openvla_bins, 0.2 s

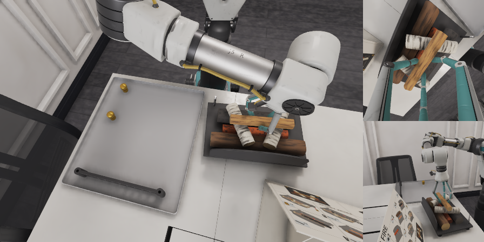R 252 -3 622, 8 36 93, 12 -93 35, 43, tips 0 -22 202, 26 16 200, -27 16 200. Base. Camera 694, -7 -46 -89

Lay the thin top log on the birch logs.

128 129 128 128 128 128 28 128 111 131 139 140 130 117 140 130 128 128 128
